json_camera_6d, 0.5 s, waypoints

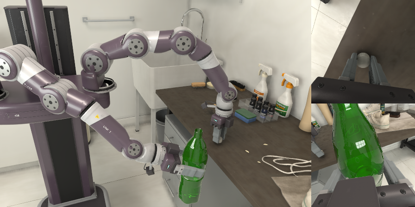R 134 201 779, 93 27 24, 10 45 -89, 82. L 278 151 1018, -2 89 45, 76 -28 59, 30. Camera 1368, 3 -89 -45
{"right": {"position": [0.134, 0.201, 0.779], "rotation": [0.345, -0.850, -0.397, 0.101, 0.454, -0.885], "gripper": 0.082}, "left": {"position": [0.278, 0.151, 1.018], "rotation": [-0.652, -0.355, 0.670, 0.758, -0.278, 0.590], "gripper": 0.030}}

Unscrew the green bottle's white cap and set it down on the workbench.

{"right": {"position": [0.134, 0.200, 0.778], "rotation": [0.342, -0.851, -0.397, 0.101, 0.454, -0.885], "gripper": 0.073}, "left": {"position": [0.277, 0.153, 1.019], "rotation": [-0.643, -0.358, 0.677, 0.765, -0.280, 0.580], "gripper": 0.020}}
